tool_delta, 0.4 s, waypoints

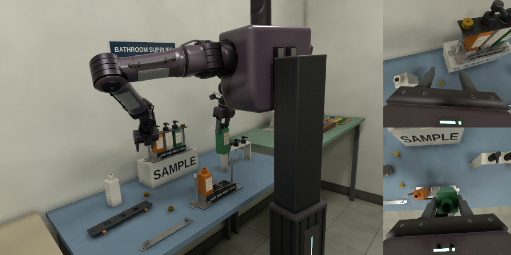R 126 289 1167, -14 98 16, 71 -1 70, 49. L -248 346 1152, -24 77 60, 93 0 38, 60. Base. Camera 589, -1 22 98, 100 7 0

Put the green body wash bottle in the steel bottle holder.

R462484614500500504495 L501501501 B500500500
